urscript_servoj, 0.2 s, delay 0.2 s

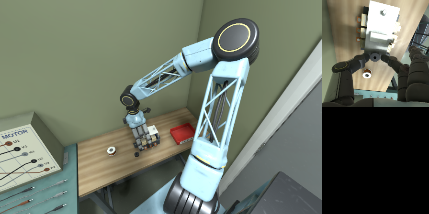R joints 68 39 78 131 -50 53 -134, 519 -45 972, -1 0 -100, -100 6 1, 30, tips 0 -28 175, 30 99 175, 0 25 176, -30 98 176. Torso joints 488. Camera 8 153 1647, 61 -44 -66, -59 -81 0
servoj([1.1824, 0.6870, 1.3535, 2.2814, -0.8806, 0.9248, -2.3353])
rq_move(205)
set_thumb([0.000, -0.028, 0.175])
set_index([0.030, 0.099, 0.175])
set_middle([0.000, 0.025, 0.176])
set_ring([-0.030, 0.098, 0.176])
set_torso([0.488])

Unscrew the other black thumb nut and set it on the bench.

servoj([1.1151, 0.5165, 1.1964, 2.2838, -0.6844, 0.7784, -1.6477])
rq_move(200)
set_thumb([0.000, -0.030, 0.175])
set_index([0.030, 0.108, 0.169])
set_middle([0.000, 0.027, 0.178])
set_ring([-0.030, 0.108, 0.170])
set_torso([0.489])
